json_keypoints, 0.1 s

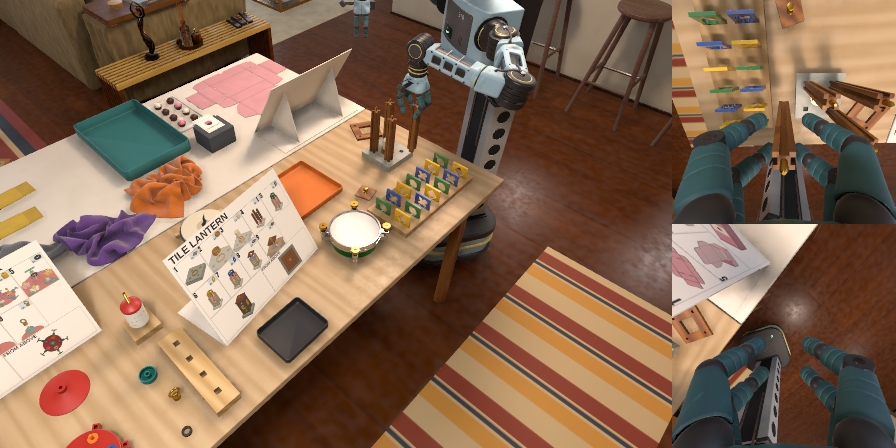R 379 -319 275, 1 0 -100, -31 -95 0, 36, tips 19 -26 131, 19 26 131, -19 26 131, -19 -25 131. L 380 276 263, 0 1 -100, 48 -88 -1, 36, tips 19 26 131, 19 -26 131, -19 -15 130, -19 16 130. Base. Camera 979 1539 1157, -17 -67 -72, -97 26 -1
{"right": {"points": [378.4, -319.1, 394.9, 387.7, -292.2, 275.1, 370.6, -345.6, 274.8], "thumb": [18.6, -26.0, 131.2], "index": [18.6, 26.2, 131.3], "middle": [-18.6, 25.9, 131.1], "ring": [-18.6, -25.5, 130.8]}, "left": {"points": [379.9, 275.2, 383.5, 392.8, 251.5, 263.3, 366.4, 300.3, 263.6], "thumb": [18.6, 26.1, 131.2], "index": [18.6, -25.6, 131.0], "middle": [-18.6, -15.4, 129.7], "ring": [-18.6, 15.6, 129.6]}, "base": [0.0, 0.0, 0.000]}

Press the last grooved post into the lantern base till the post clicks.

{"right": {"points": [378.3, -320.0, 394.7, 387.7, -292.8, 274.9, 370.5, -346.4, 274.6], "thumb": [18.6, -26.4, 131.0], "index": [18.6, 26.5, 130.8], "middle": [-18.6, 25.2, 130.9], "ring": [-18.6, -25.7, 130.8]}, "left": {"points": [381.4, 218.1, 375.0, 394.5, 194.4, 254.9, 367.7, 242.8, 255.1], "thumb": [18.6, 26.0, 131.2], "index": [18.6, -25.4, 131.0], "middle": [-18.6, 0.9, 122.8], "ring": [-18.6, -0.7, 122.6]}}
